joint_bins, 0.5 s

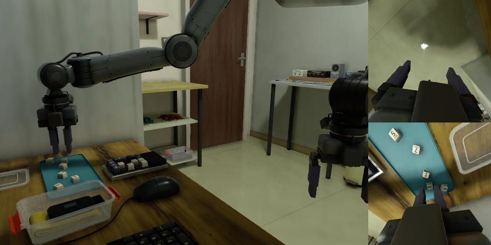R joints 10 25 63 58 -24 -85 -69, 275 -721 49, 0 0 -100, 45 -89 -1, 24. L joints -1 1 -44 90 8 -88 36, 321 -11 20, 0 0 -100, 0 -100 0, 94. Torso joints 517. Base. Camera 910 -208 308, -94 -23 -24, -23 97 -1

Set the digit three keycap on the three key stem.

128 130 125 119 131 137 129 65 128 128 128 128 128 128 128 255 128 128 128 128
